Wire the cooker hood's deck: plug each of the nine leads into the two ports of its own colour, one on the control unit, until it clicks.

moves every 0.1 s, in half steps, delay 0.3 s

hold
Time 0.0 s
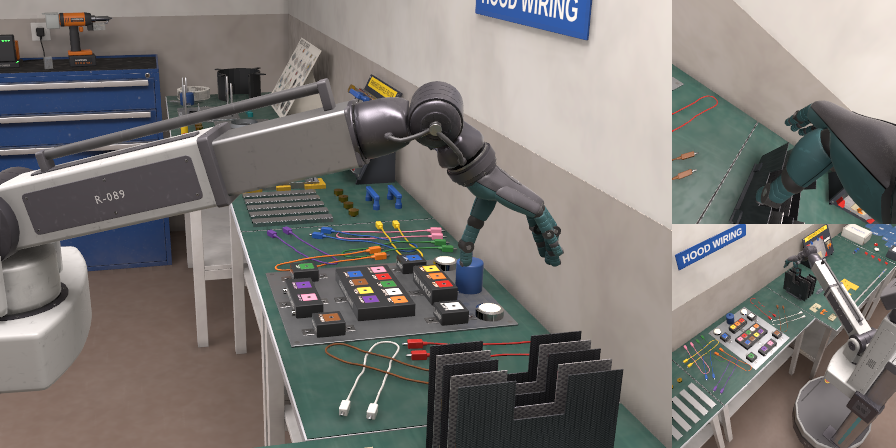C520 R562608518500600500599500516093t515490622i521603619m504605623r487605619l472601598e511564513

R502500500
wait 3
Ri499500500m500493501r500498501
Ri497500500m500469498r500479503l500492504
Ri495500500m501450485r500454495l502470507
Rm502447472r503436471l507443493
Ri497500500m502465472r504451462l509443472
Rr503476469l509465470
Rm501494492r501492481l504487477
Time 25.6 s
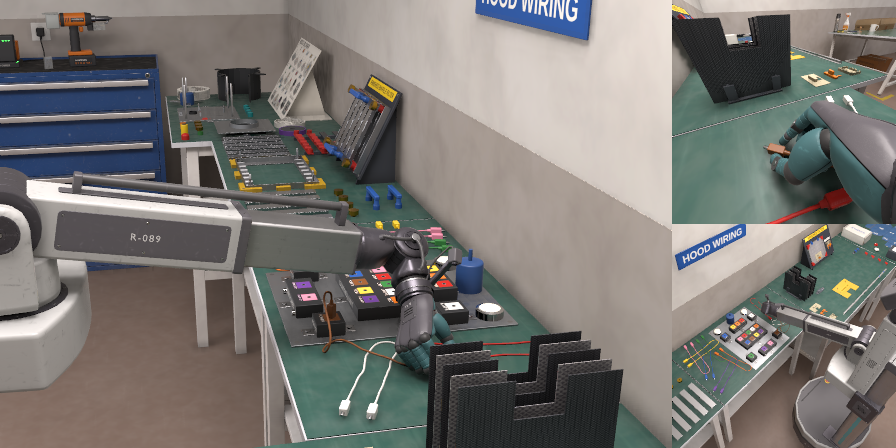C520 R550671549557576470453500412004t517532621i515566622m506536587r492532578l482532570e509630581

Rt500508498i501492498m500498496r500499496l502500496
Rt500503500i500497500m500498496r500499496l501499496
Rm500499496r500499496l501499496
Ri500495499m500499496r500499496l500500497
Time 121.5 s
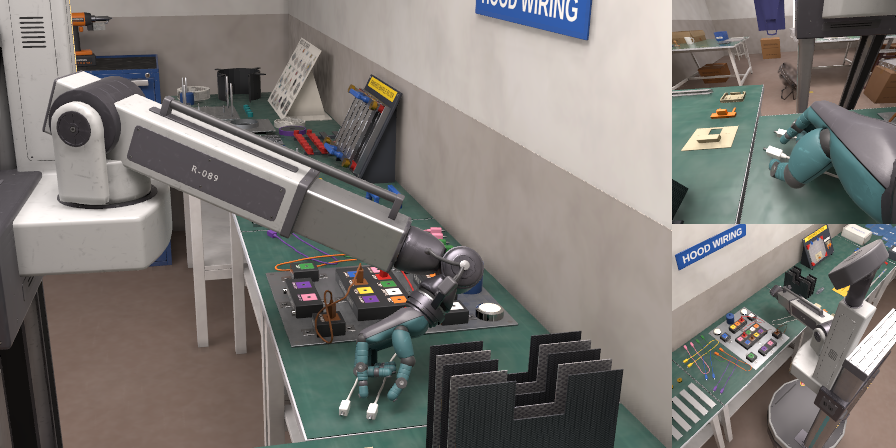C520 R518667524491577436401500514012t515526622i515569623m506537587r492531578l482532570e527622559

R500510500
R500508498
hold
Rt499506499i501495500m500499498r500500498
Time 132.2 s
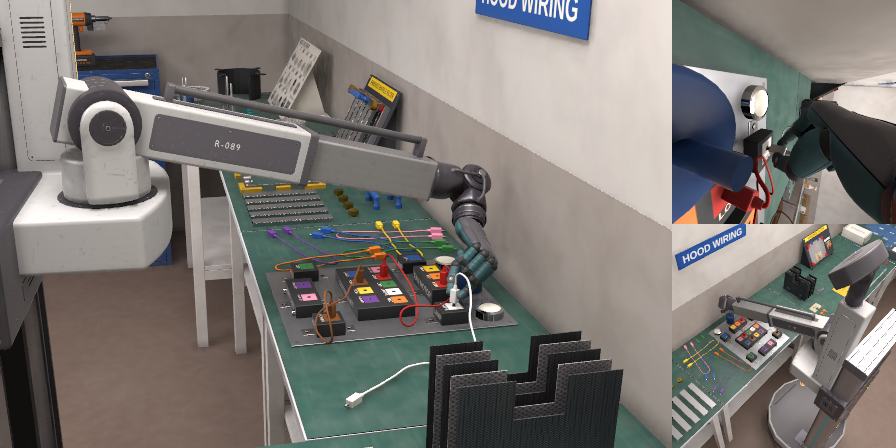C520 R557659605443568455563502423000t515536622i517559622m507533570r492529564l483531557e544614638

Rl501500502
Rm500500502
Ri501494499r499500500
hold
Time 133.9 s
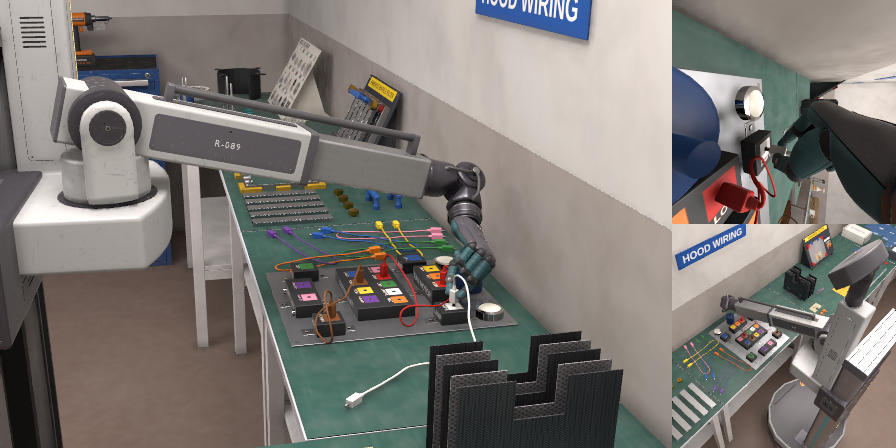C520 R557660604448573456563499423000t514535622i516559622m507533572r492529565l483531558e541613636

R502504504t504513495i502487496
R502504500t504514494i502484495m500500498
R502504498t504515494i502482495
hold
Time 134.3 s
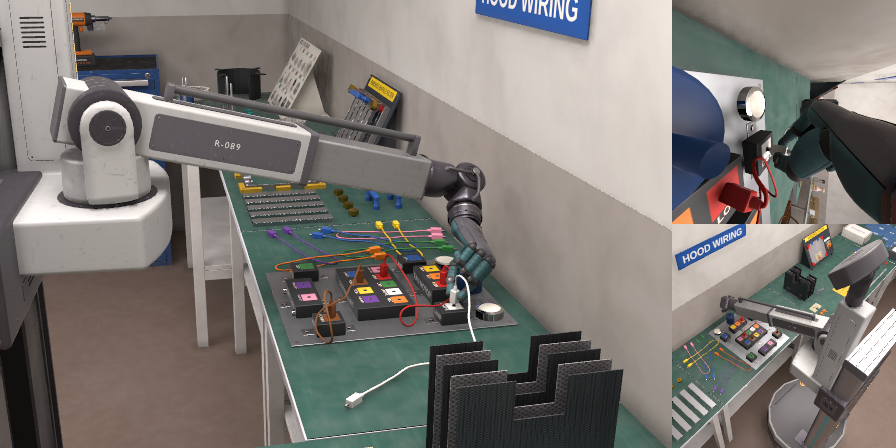C520 R557660604448573456563499423000t514537621i517560622m507533571r492529565l483530558e541614637

R500504498l500501500
R500504498i503484495
hold
hold
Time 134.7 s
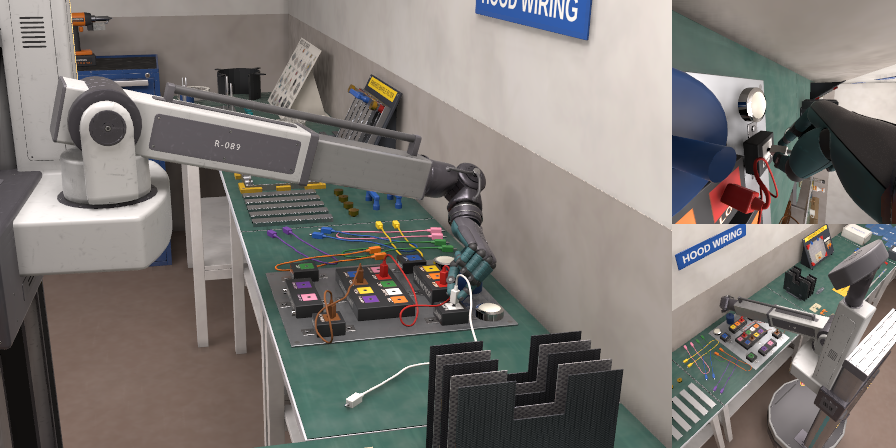C520 R557660604448573456563499423000t514537621i516559622m507533570r492529564l483530557e541614636

R498502496510500490500i502486496l501500500
R496500494519500479500
R494498494523500475500t503515494i502485495
R496498496523500475500
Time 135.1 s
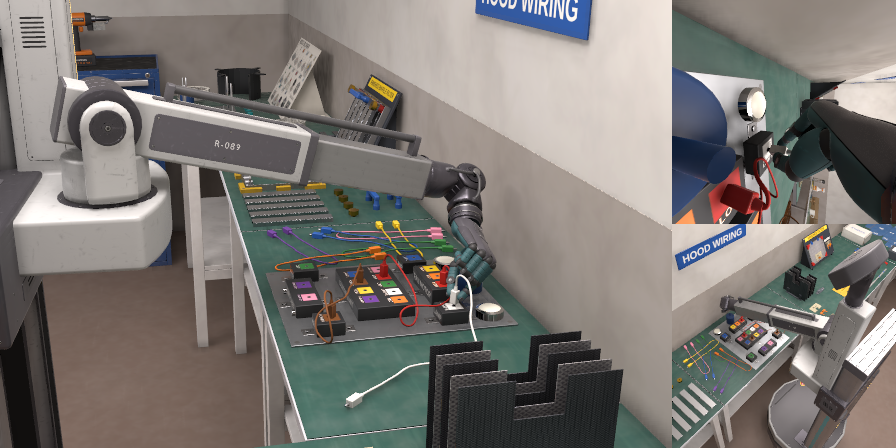C520 R557660604449574457563499423000t514537621i517559622m507533570r492529564l482531557e540613635

R498500498523500475500t503514495
R498500500523500475500
R498500498523500475500i501485495
R498500496523500475500
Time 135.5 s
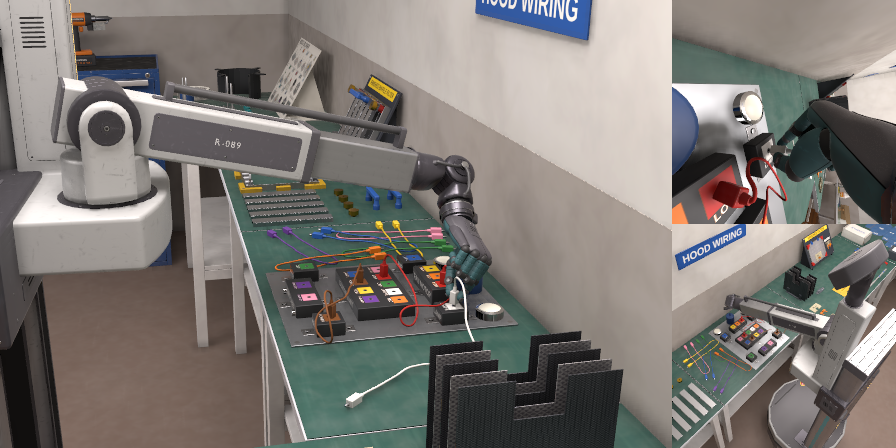C520 R557660604461587468563500423000t514537621i517559622m507533570r492529564l483531556e533608630

R498500494523500475500
R496500494523500475500
R498500496521500477500t503510497i502490497
R498500498517500481500t503506498i501493498m500500501l501500502
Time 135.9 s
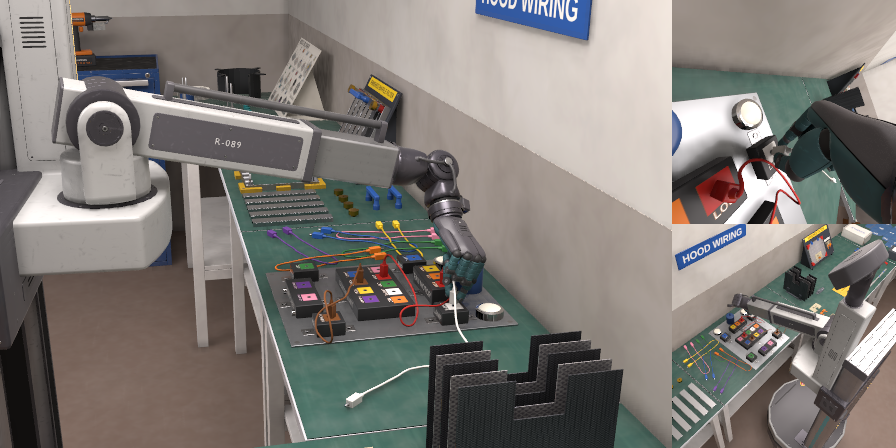C520 R557660604480597486563502423000t513537621i516559622m507533570r492529564l483531556e522604621

R500502498506500492500m500500503r499500501l501500503
R502502500496500504500m500500504l501500503
R504502500494500506500r500500501l501500503
Rt502508498i501491498
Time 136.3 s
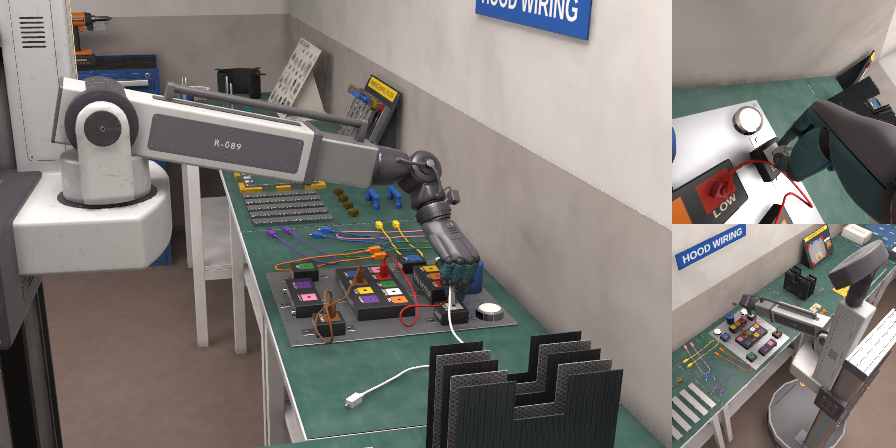C520 R556660604494600498564503423000t513536622i516560622m507533570r492529564l483531557e516603616

Rt503510497i502490497m500500499r500500499l501500501
Rt503511497i502489497m500500498r500500497l501500499
Rt503512496i502487497m500500497
Rt503514495i502486496l501500499
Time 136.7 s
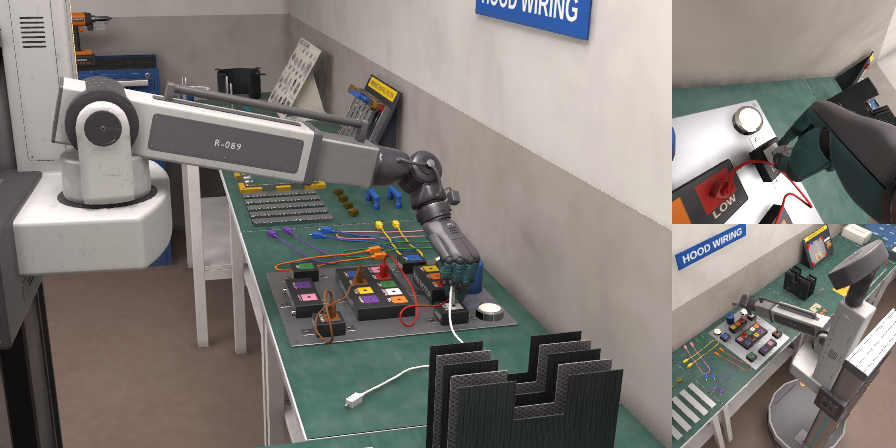C520 R557660604492600496564502423000t513536622i516560622m507533574r492529566l483531559e517603617

Rt503513495i502487496m500500498
Rt503511496i502489497
Rt502509497i501491498
Rt502508498i501492498m500500501
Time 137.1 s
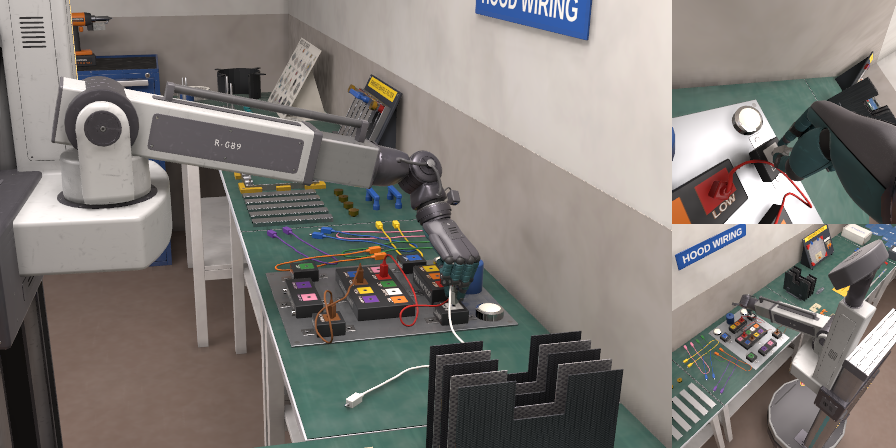C520 R556660604492600496564502423000t513536622i516559622m507533571r492529564l483531557e517603617

Rt502507498m500500502l501500502
R502500500i501493498m500500503r499501501
Rt502507498m500500503l501500503
Rt502506498i500495499m500500503r499500502l501501504
